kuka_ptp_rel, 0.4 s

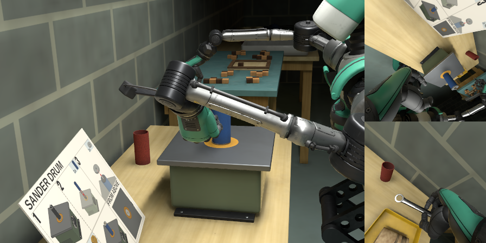R joints 129 63 -117 76 97 -53 7, 648 -421 214, -1 -1 -100, 100 7 -1, 1, tips 17 35 107, 19 57 107, 6 44 67, -9 41 59, -20 38 54. L joints 77 84 -44 85 141 -107 103, 434 348 356, -9 -100 0, 0 0 100, 19, tips 15 -23 124, 15 -71 125, 6 -44 74, -10 -40 66, -21 -39 60. Torso joints 166. Base. Camera 237 1272 633, 24 -92 -30, -97 -24 -4

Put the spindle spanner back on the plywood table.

R: PTP_REL {A1 -9.80, A2 -4.02, A3 4.71, A4 -14.29, A5 11.47, A6 2.38, A7 -20.12}
R: GRIP(0.0)
L: PTP_REL {A1 -0.02, A2 0.07, A3 -0.01, A4 0.03, A5 0.05, A6 0.01, A7 -0.04}
L: GRIP(19.2)
